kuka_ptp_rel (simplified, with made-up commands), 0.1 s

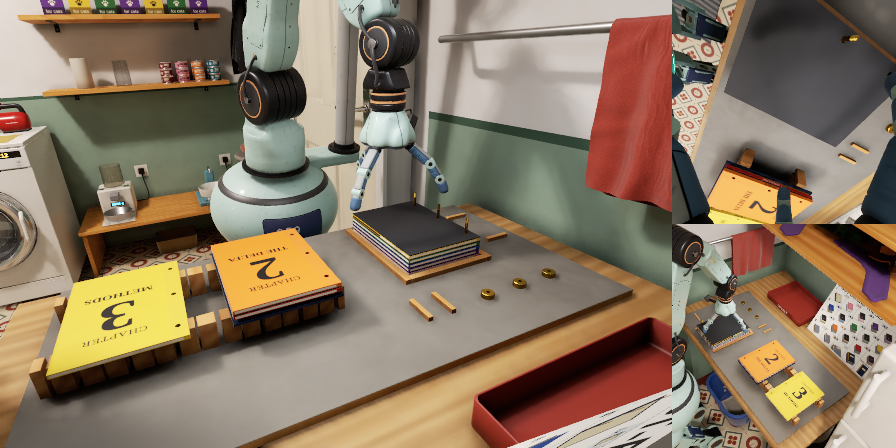R joints -21 4 134 -5 35 25, 286 113 122, -2 0 -100, 100 0 -2, 142, tips 0 -102 133, 89 51 134, -88 50 134. Torso joints 257. Base. Camera 884 -243 363, -84 36 -40, 41 91 -4

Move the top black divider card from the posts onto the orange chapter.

PTP_REL {A1 -2.46, A2 0.56, A3 -0.83, A4 -0.60, A5 0.59, A6 2.70}
